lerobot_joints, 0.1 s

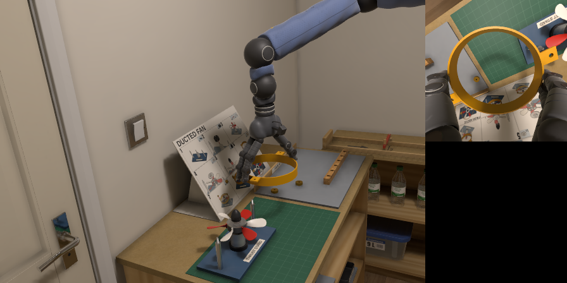R joints 88 47 -106 102 -73 -6 90, 734 -304 161, -1 -1 -100, 58 81 -1, 152, tips 0 -102 170, 15 99 173, -15 99 173. Torso joints 940. Base. Camera 359 820 705, 42 -84 -35, -91 -41 -10
{"j1.pos": 87.5, "j2.pos": 46.5, "j3.pos": -106.4, "j4.pos": 101.8, "j5.pos": -73.1, "j6.pos": -5.7, "j7.pos": 90.4, "grip.pos": 100, "thumb_x.pos": 0.0, "thumb_y.pos": -102.4, "thumb_z.pos": 170.1, "index_x.pos": 15.2, "index_y.pos": 98.8, "index_z.pos": 172.9, "middle_x.pos": -15.2, "middle_y.pos": 99.2, "middle_z.pos": 173.0, "t1.pos": 939.5, "forward.pos": 0.0, "left.pos": 0.0, "turn_left.pos": 0.0}

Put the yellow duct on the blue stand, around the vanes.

{"j1.pos": 89.5, "j2.pos": 40.3, "j3.pos": -108.4, "j4.pos": 101.4, "j5.pos": -72.2, "j6.pos": -3.8, "j7.pos": 96.2, "grip.pos": 100, "thumb_x.pos": 0.0, "thumb_y.pos": -90.1, "thumb_z.pos": 176.0, "index_x.pos": 15.2, "index_y.pos": 91.0, "index_z.pos": 176.6, "middle_x.pos": -15.2, "middle_y.pos": 88.3, "middle_z.pos": 177.7, "t1.pos": 937.9, "forward.pos": 0.0, "left.pos": 0.0, "turn_left.pos": 0.0}
